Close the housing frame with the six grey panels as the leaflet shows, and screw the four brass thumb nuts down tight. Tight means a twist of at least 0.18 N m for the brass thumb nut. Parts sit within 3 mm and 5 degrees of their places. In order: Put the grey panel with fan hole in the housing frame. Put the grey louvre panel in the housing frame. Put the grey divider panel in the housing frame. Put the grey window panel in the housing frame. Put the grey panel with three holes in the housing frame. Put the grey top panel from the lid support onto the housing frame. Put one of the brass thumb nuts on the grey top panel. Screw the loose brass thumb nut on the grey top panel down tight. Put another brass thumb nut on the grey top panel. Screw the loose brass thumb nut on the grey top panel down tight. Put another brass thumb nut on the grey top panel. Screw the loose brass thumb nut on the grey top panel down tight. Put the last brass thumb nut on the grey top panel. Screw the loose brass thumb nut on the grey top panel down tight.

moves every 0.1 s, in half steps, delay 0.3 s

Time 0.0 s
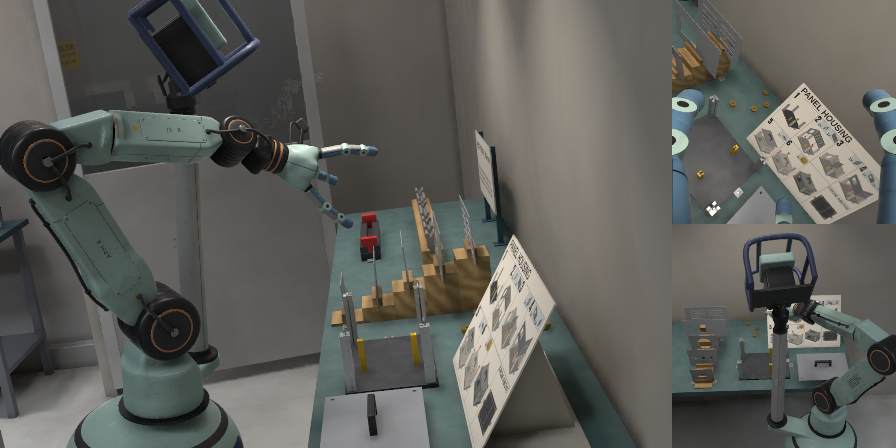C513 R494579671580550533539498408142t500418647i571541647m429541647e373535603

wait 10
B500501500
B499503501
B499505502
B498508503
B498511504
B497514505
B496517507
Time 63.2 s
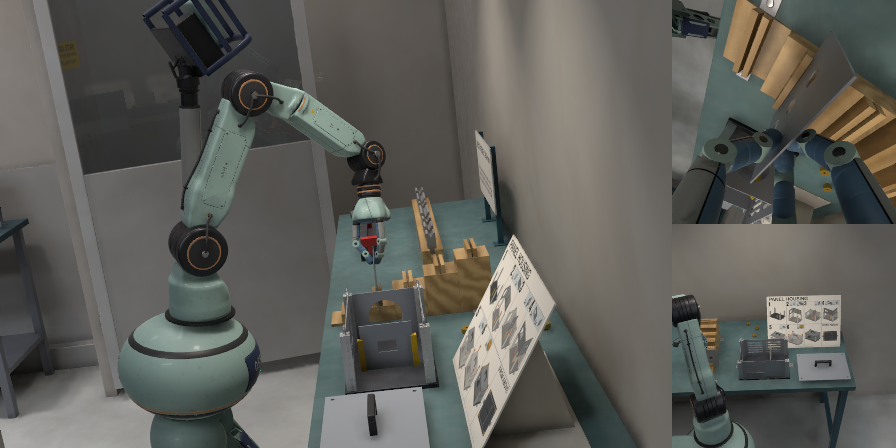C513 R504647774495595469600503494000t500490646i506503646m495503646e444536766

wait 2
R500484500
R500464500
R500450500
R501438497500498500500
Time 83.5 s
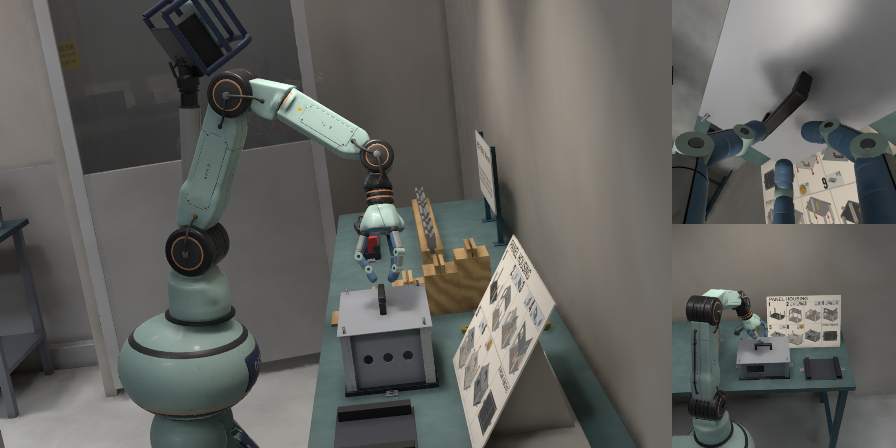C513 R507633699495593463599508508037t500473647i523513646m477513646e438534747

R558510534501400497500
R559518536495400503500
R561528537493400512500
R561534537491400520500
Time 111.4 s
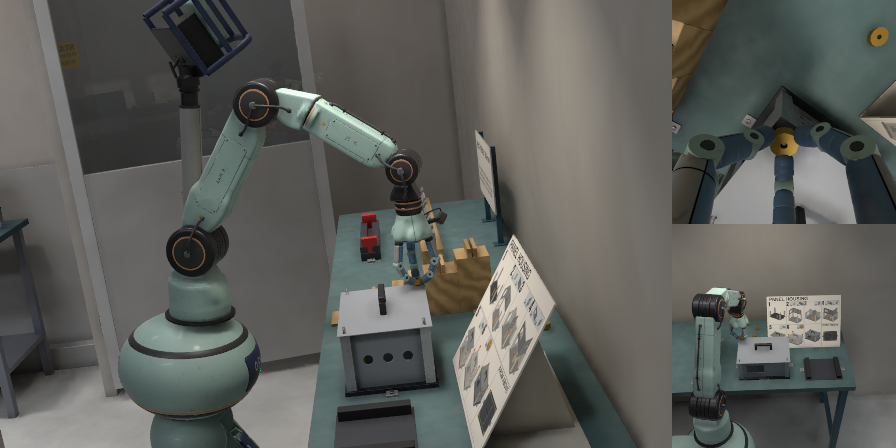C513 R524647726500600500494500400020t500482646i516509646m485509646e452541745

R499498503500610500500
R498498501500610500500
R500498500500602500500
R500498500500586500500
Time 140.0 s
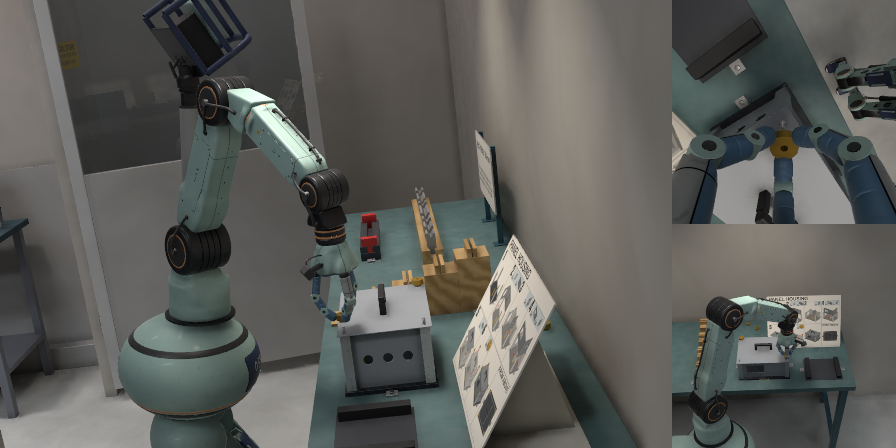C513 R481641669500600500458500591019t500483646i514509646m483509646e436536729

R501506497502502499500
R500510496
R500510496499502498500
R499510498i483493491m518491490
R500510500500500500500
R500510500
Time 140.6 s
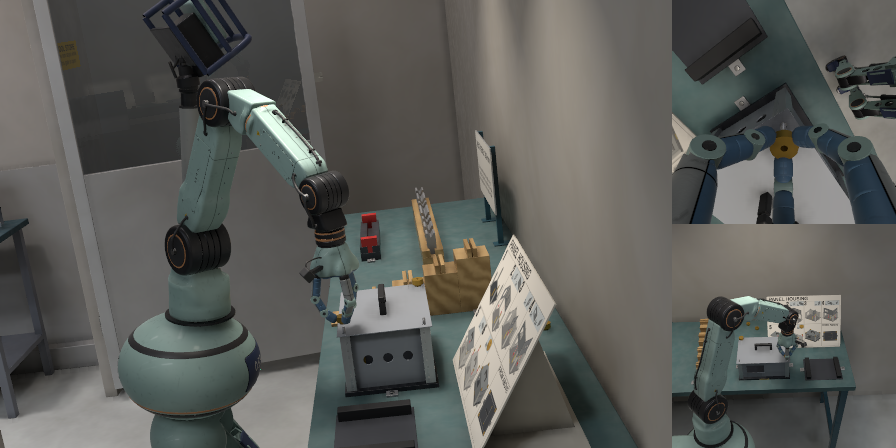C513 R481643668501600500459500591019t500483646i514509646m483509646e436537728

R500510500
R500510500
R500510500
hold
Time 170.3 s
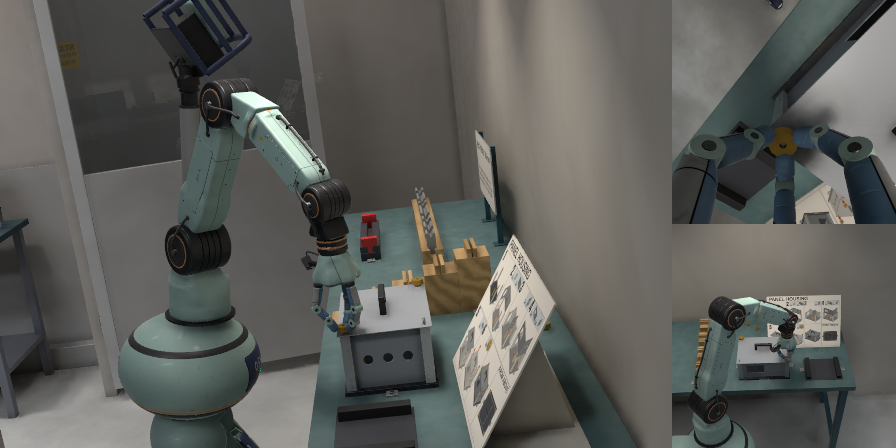C513 R481647669500600499600500505019t500482646i514509646m486509646e437537727

R499500503502610499500
R499498503501610497500
R498498504500608500500
R499498503500608500500
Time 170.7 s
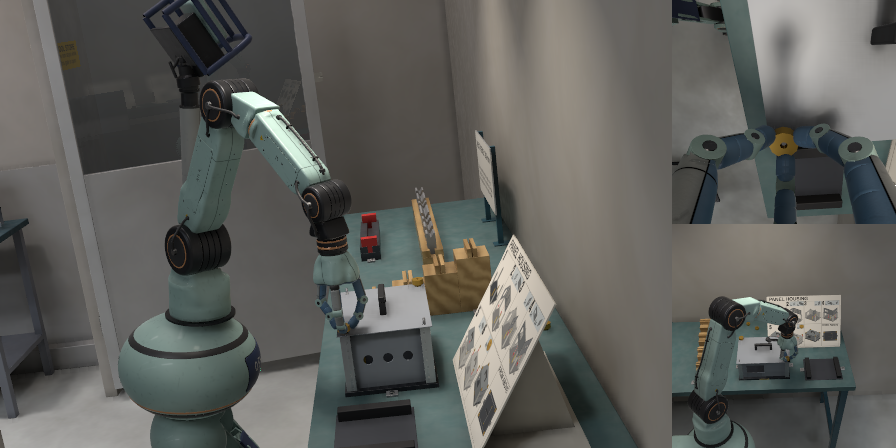C513 R481647668500600499571500429019t500483646i514510647m486510646e437537727

R499498503500610500500
R499498503500610500500
R499500503500610500500
R499498503500610500500
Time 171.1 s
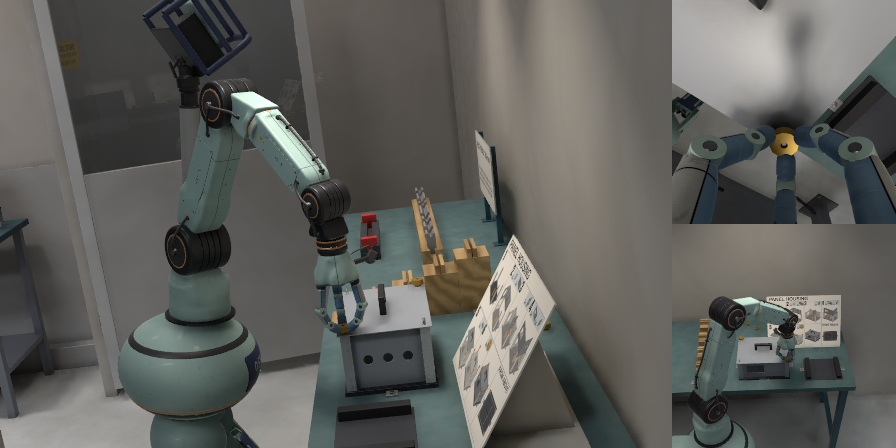C513 R481647668500600499485499401019t500483646i515510647m486510646e437537727

R499498503500610500500t500512494i483490490m514488491
R499498503500608500500
R499498503499608498500
R499498503499610498500
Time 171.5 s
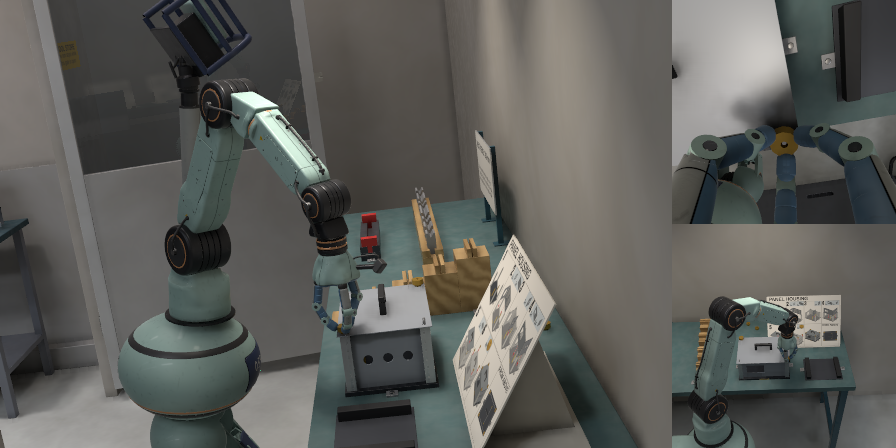C513 R481647668500600500422499437019t500483646i515510647m486510646e437537727

R499498503500610500500
R501498502500604500500
R501498502500590500500
R501498502500568500500
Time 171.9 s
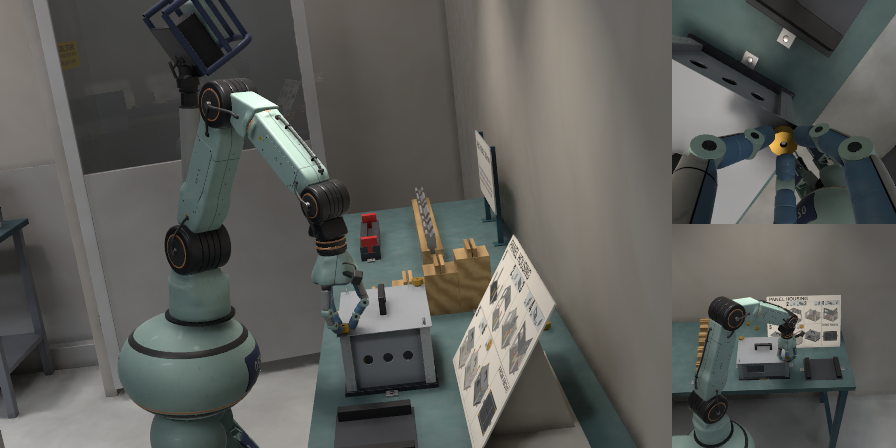C513 R481647669500600499401500515019t500482647i515509647m486509646e437537727

R500498500500538500500
hold
Rt500512495i485492492m511490493
Rt500510496i487494494m508491495
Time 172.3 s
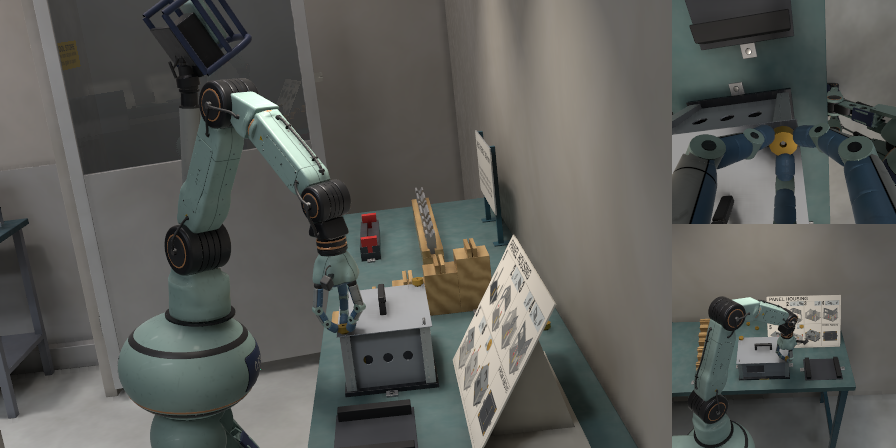C513 R481647669500600499427500569019t500482647i515509647m486509646e437537727

Rt500507497i491496496m506494497
Rt500502499i497498499m502498499
Rt500499500i501500500m500501500
Rt500497500i503501500m498502500
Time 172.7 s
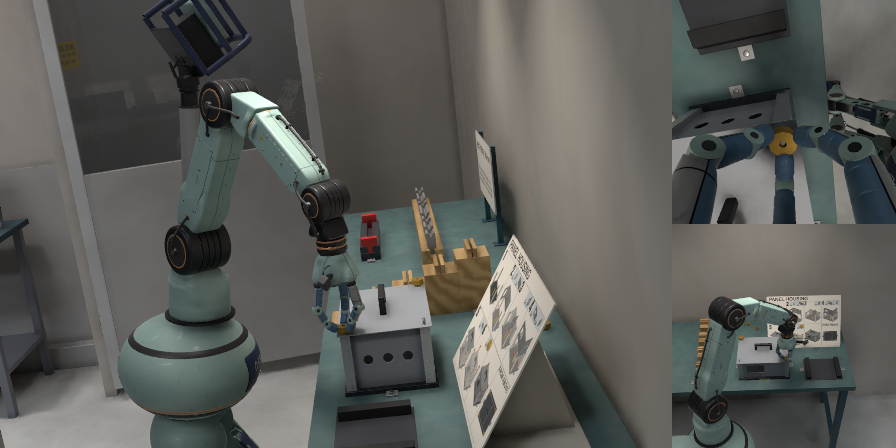C513 R481647669500600499428500570020t500482647i515510647m485509646e437537727

Rt500495499i505503499m496503499
Rt500494499i507503499m493503499
Rt500496500i505502500m495502500
hold
R500500500502498499500
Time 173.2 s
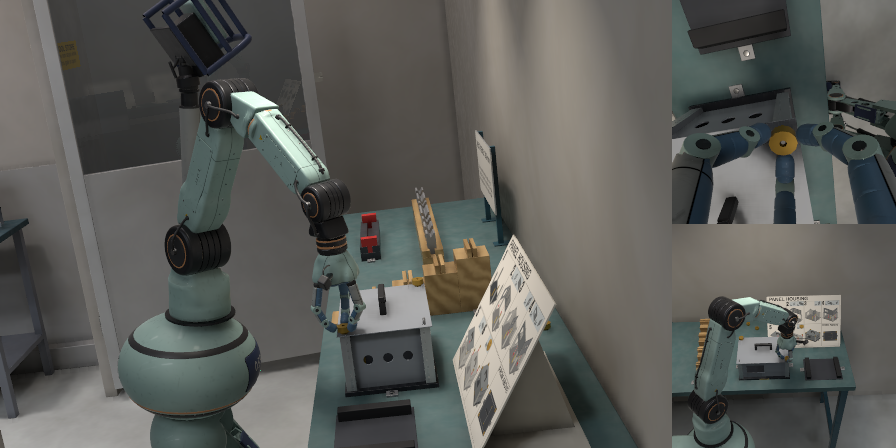C513 R481646669500600499428500570028t500477646i519512647m483511646e437537727

R500502500502488499500
R500504500502472499500
R500504500500446500500
R500502500500424500500
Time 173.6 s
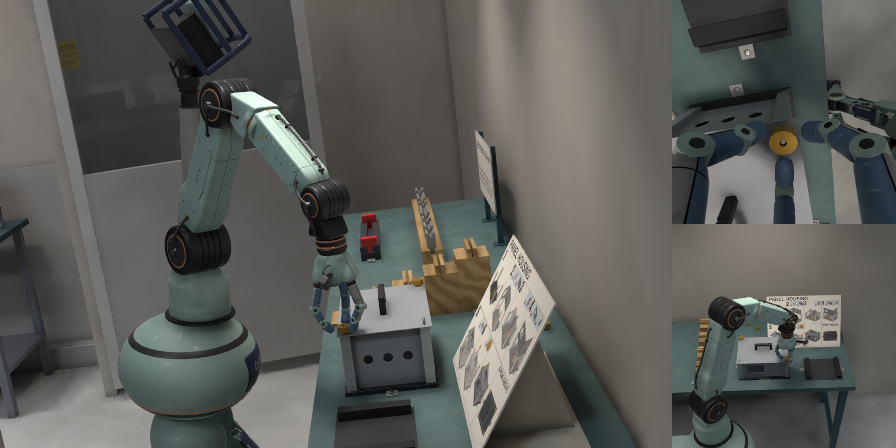C513 R481646669500600500427500568035t500474647i522513647m479513646e437537727

R500500500500408500500
R500500500500396500500
R500500500500392500500
R500500500500390500500
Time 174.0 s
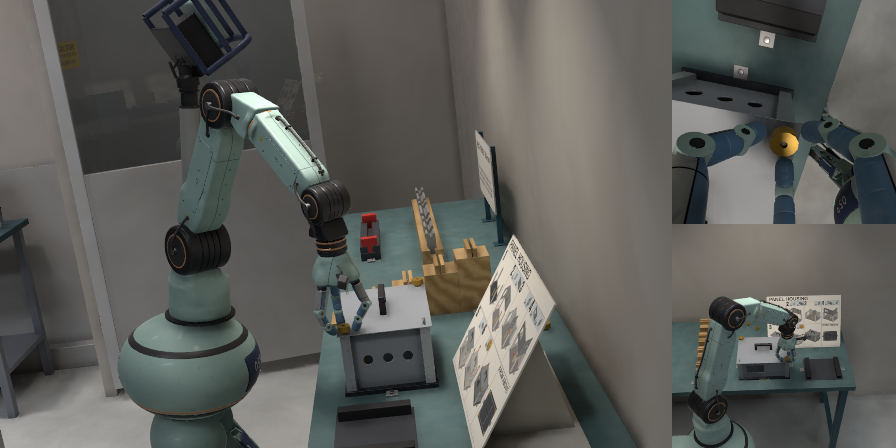C513 R481647669500600500404500528035t500474647i522513647m479513646e437537727

R500500500500390500500
R500500500500392500500
R500500500502390499500
R500500500502390499500
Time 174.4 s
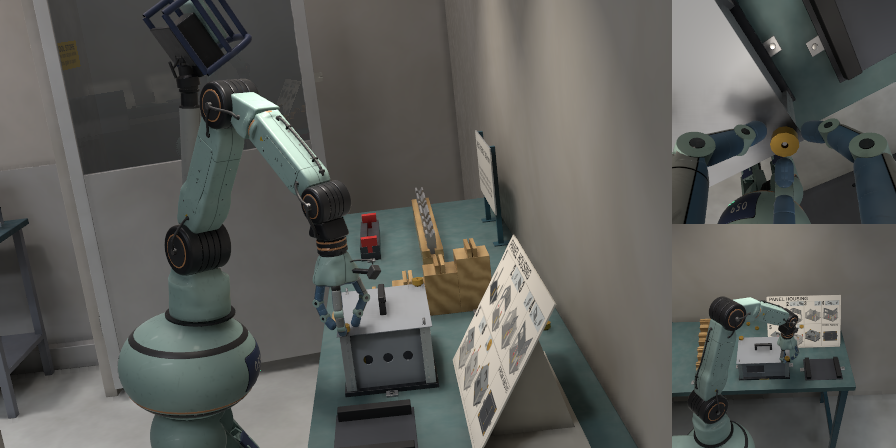C513 R481647669500600500420500440035t500474647i522513647m479513646e437537727

R500500500499390498500
R500500500499390498500
R500500500500390500500
R500500500500390500500
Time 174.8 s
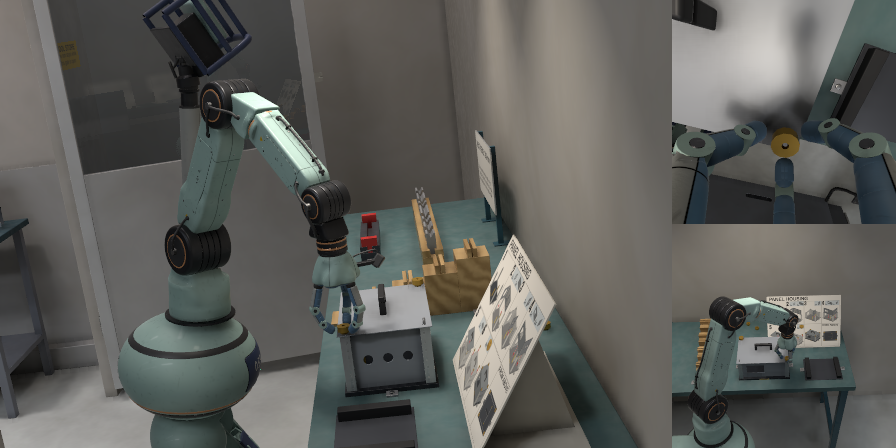C513 R481647669500600500480500402035t500474647i522513647m479513646e437538727

R500500500500392500500
R500500500500390500500
R500500500500390500500
R500500500500390500500
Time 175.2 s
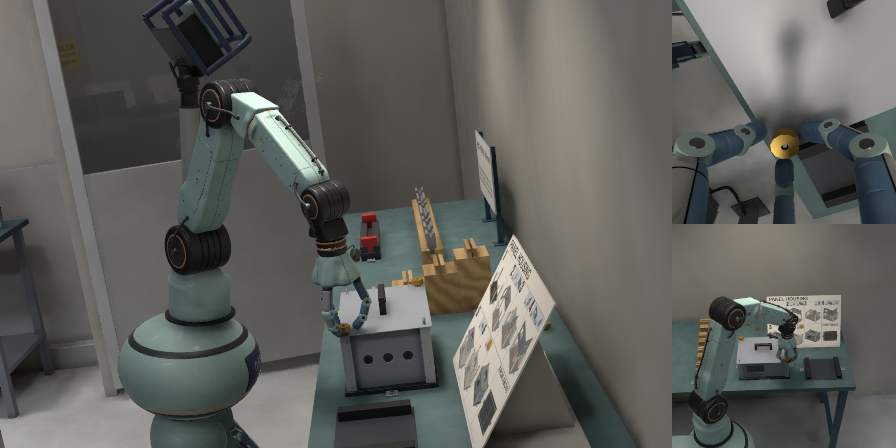C513 R481647669500600500560500420035t500474647i522513647m479513646e437537727

R500500500500390500500
R500500500500390500500
R500500500500392500500
R500500500500394500500
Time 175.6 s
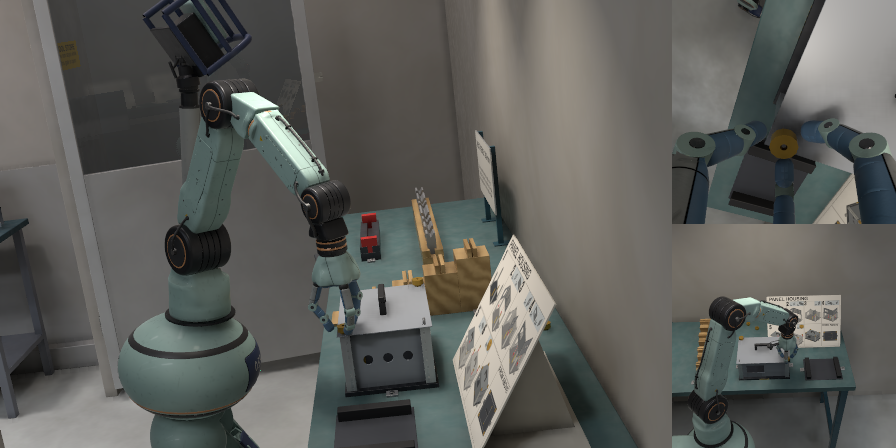C513 R481647669500600500600500492035t500474647i522513647m479513646e437537727

R500500500500402500500
R500500500500420500500
R500500500500456500500
hold
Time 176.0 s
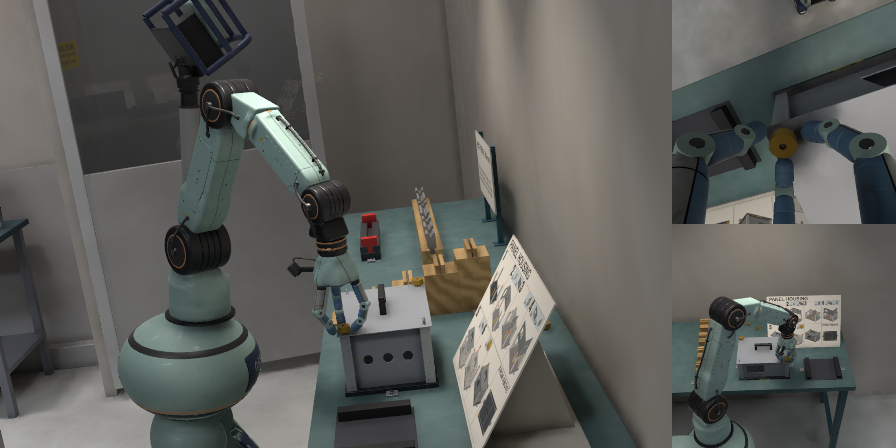C513 R481647669500600500569500573035t500474647i522513647m479513646e437538727

hold
Rt500505500i495497500m504497500
hold
Rt500505500i495497500m504497500
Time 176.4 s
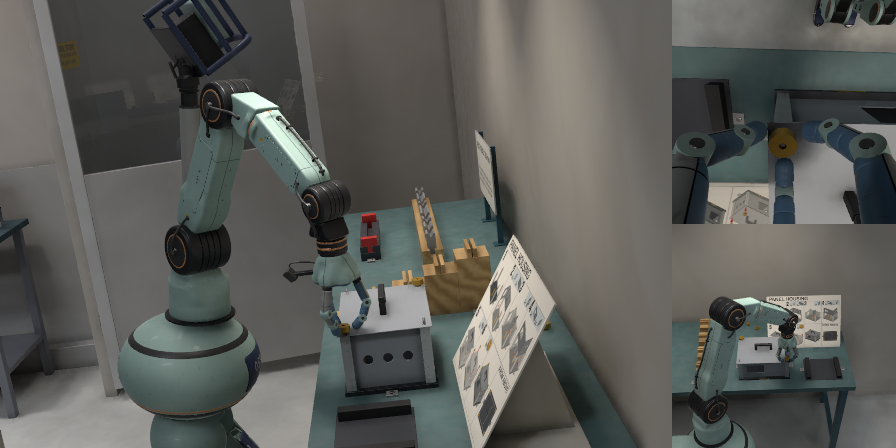C513 R481647669500600500553500585035t500474647i522513647m479513646e438538727

Rt500505500i495497500m504498500
Rt500505500i495497500m504498500
Rt500501500i495497500m505498500
Rt500504498i496498498m504498498
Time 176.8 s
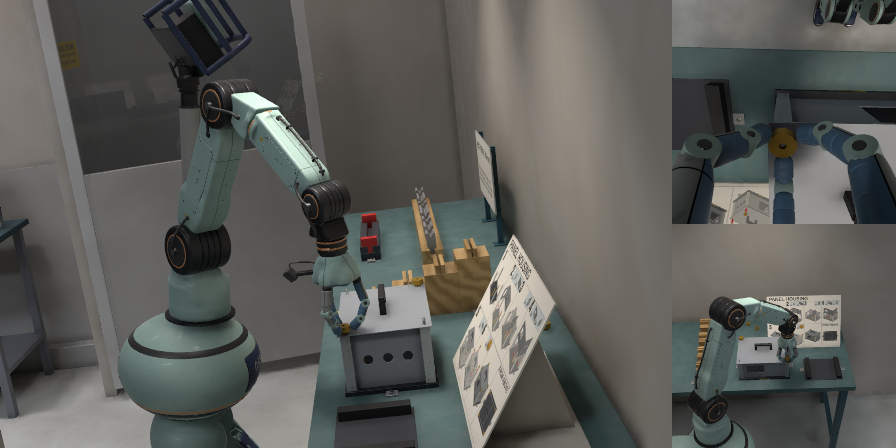C513 R481647669500600500553500585025t500479647i518510647m482510647e438538727

Rt500509496i490494494m510494494
Rt500514493i484491490m516491490
Rt500514493i484491490m516490490
hold
Rt500513494
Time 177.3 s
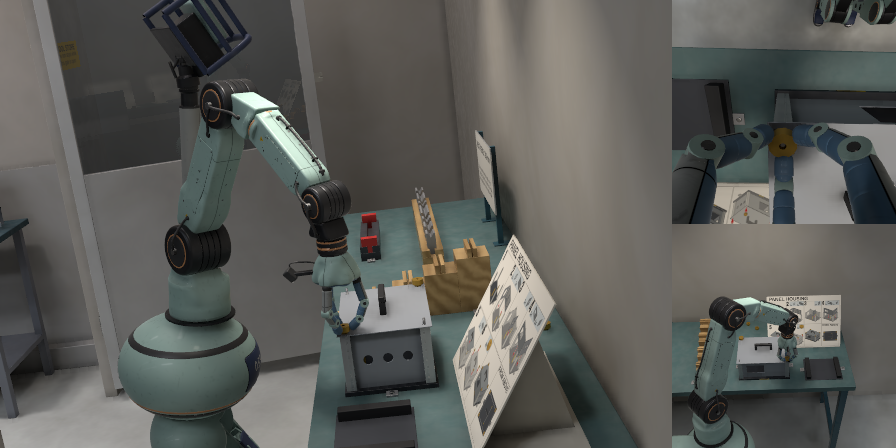C513 R481647669500600500553500585020t500481647i515508647m484509646e437538727

Rm516491491
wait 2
R500498500500544500500t500515493i482490489m518489489
R500498500500588500500t500517492i480489488m520488488
R500500500500606500500i479490487m520487487
R500498500500608500500
R500498500500608500500m520486487
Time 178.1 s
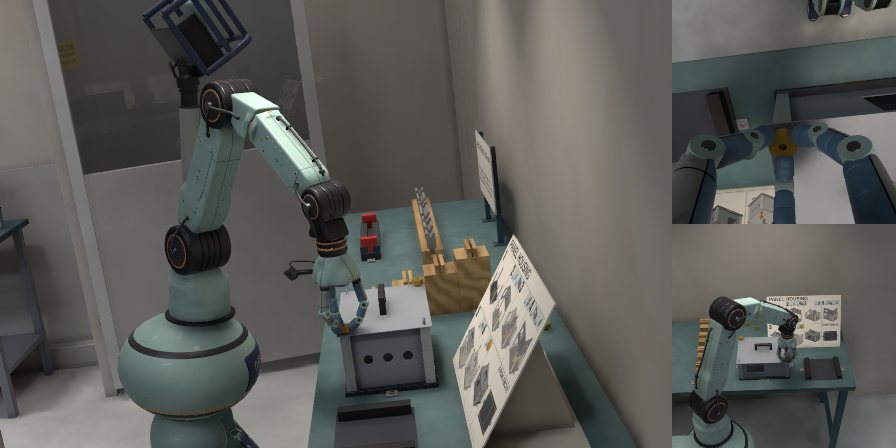C513 R481647669500600500572500570019t500482646i515507646m485509646e438538727

R500498500500610500500
R500498500500610500500
R500498500500608500500
R500498500500608500500
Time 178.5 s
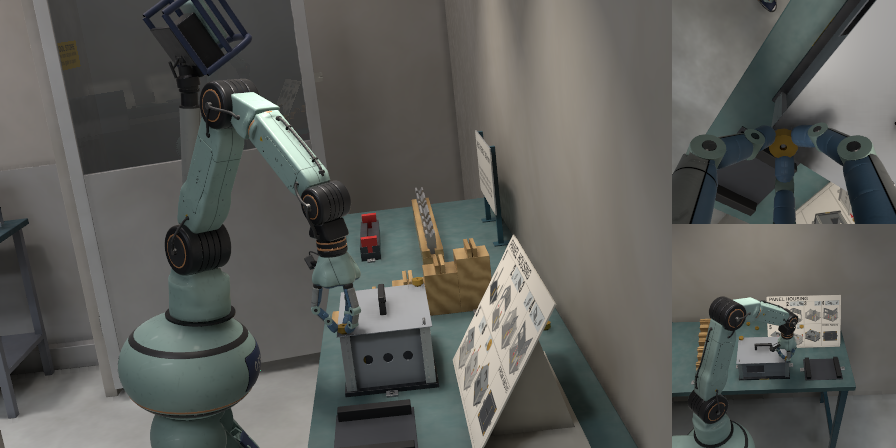C513 R481647669500600500600500495019t500483646i514508646m485509646e437538727

R500498500500602500500
R498498501500574500500
R498498501500546500500
R498498501500534500500i478491487m520485487
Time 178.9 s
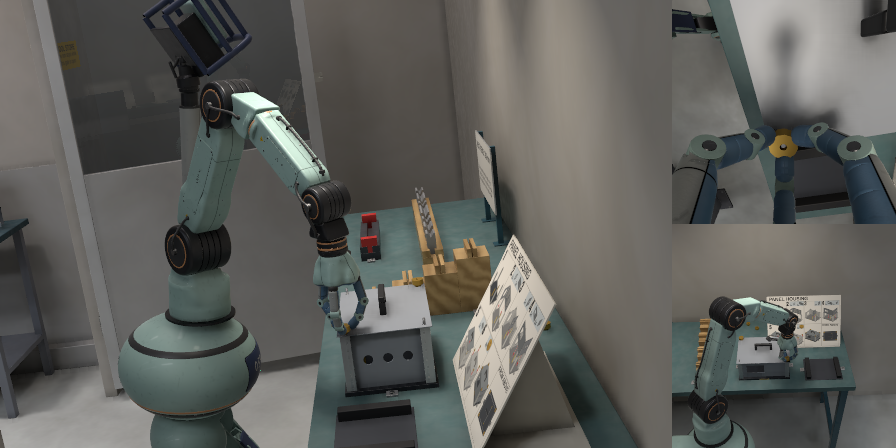C513 R481647669500600500557500418019t500483646i515508646m485510646e438538727

R498498501500532500500
R498498501500532500500
R498498501502532499500
R498498501502532499500
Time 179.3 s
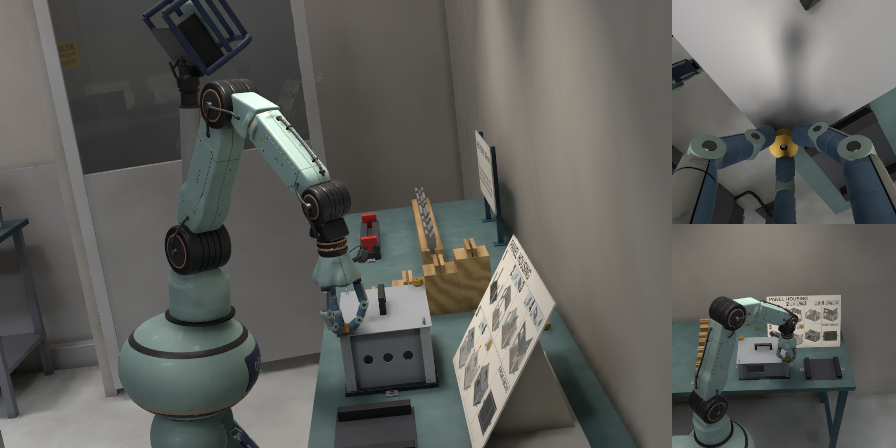C513 R481647669500600500533500405019t500483646i515507646m485510646e437537727

R498498501500532500500
R498498501501532502500i477492487m519483487
R498498501501532502500
R498498501500532500500t500515492i476493487m518482487
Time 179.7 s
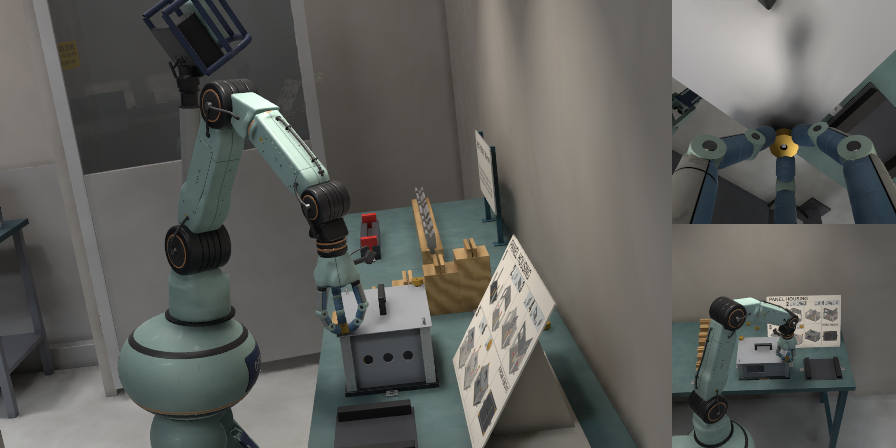C513 R481647668501600500509500400019t500483646i515507646m486510646e437538726

R498498501500530500500
R498498501500524500500
R498498501500516500500i475495486m517482487
R498498501500512500500
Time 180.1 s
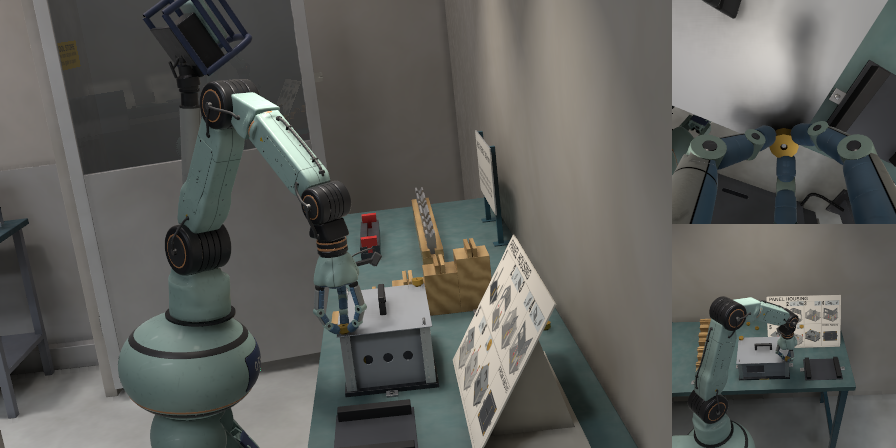C513 R481647668500600500485500401019t500483646i516507646m486511646e438538726

R498498501500510500500
R498498501500510500500
R498498501500512500500
R498498501500512500500i474496486m517481487
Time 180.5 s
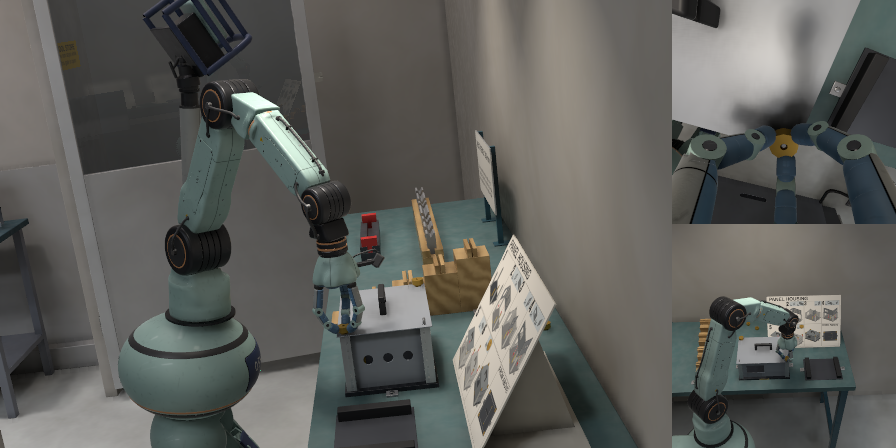C513 R481647668500600500473500404019t500483646i516507646m486511646e437538726

R498498501500512500500
R498498501500512500500
R498498501500510500500i474497486m516480487
R499498503501510502500
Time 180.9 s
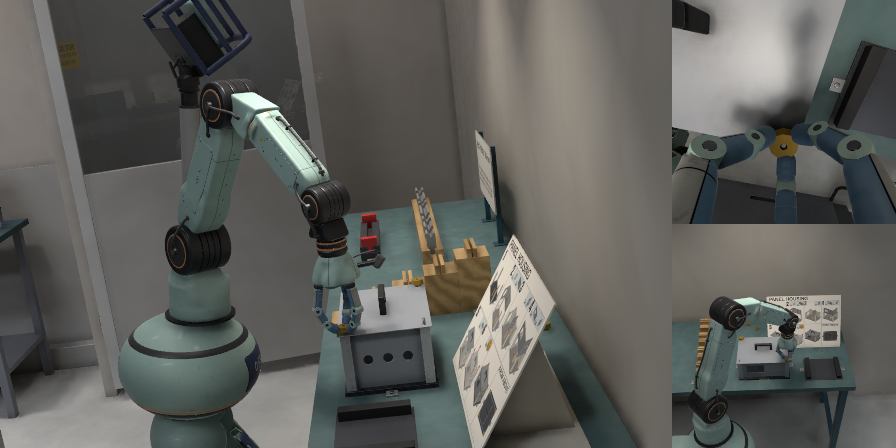C513 R481647668500600500466500406019t500483646i516507646m486511646e437538726

R499498503501512502500
R498498501500512500500
R497498502500512500500
R499498503500512500500i474496485m516479486
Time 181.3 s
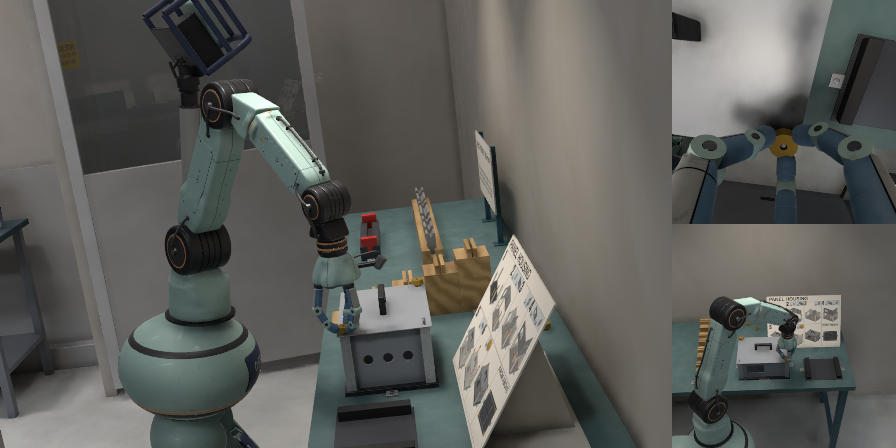C513 R481647668500600500458500409019t500483646i515508646m486511646e438538726

R499498503500512500500
R499498503500512500500i479491488m514479487
R499498503500512500500
R499498503500520500500i480489488m514478487
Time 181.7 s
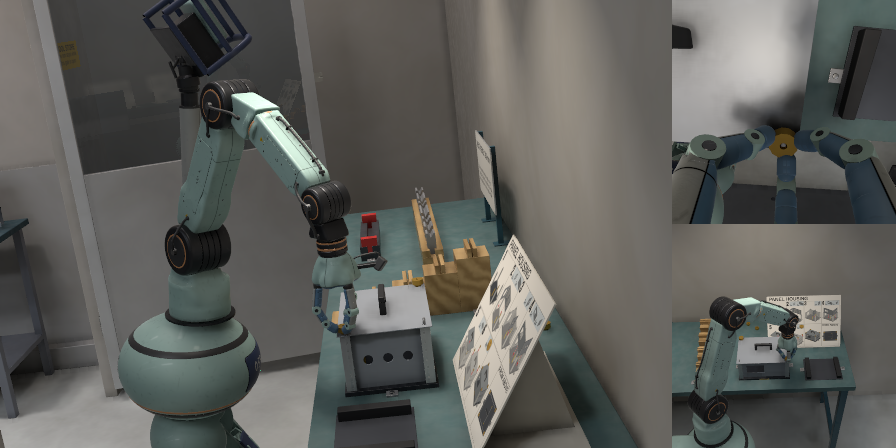C513 R481647668500600500450500413018t500483646i511512645m487510646e437538726

R499498503500528500500
R501498502500524500500
R502498503500516500500
R502498503500512500500i480490488m512478488
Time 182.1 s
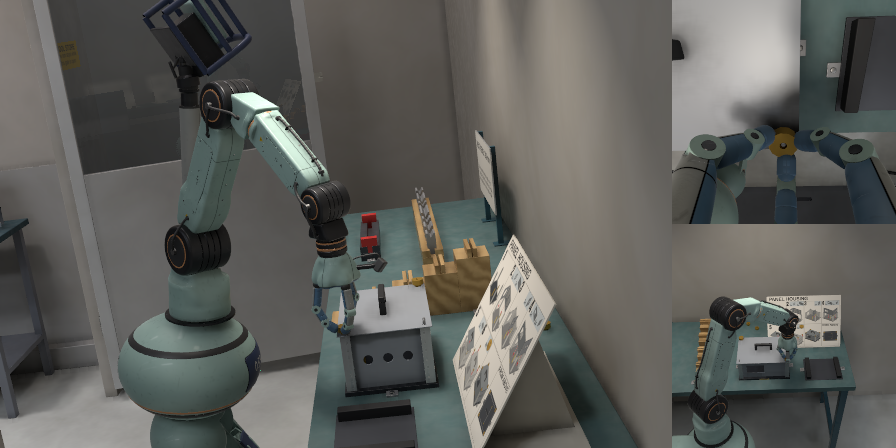C513 R481647668500600500438500421018t500482646i512511646m487510646e437538726

R500500500500500500500
hold
R501500502500498500500
Ri481489488
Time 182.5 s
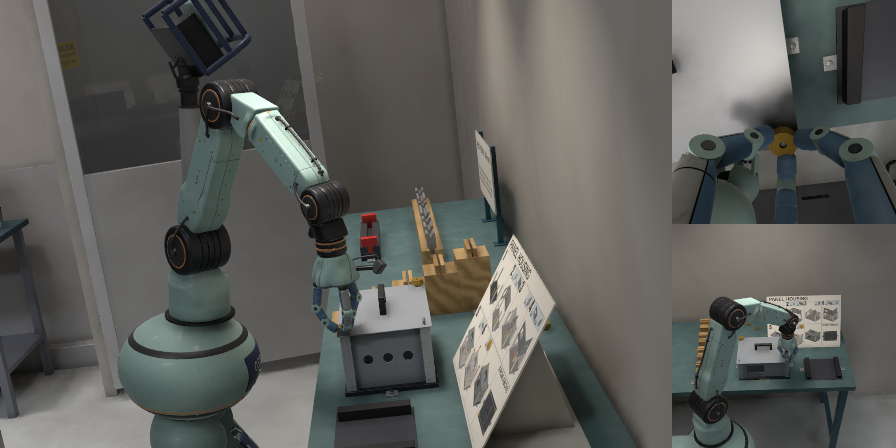C513 R481647668500600500434500425018t500481646i513510646m488510645e437538726

hold
Rt500515493i484491491m510481490
Rt500506498i493496497m505493497
Rt500499500i500501500m499500500
Rt500497500i502502500m497501500
Rt500495500i503502500m495501500
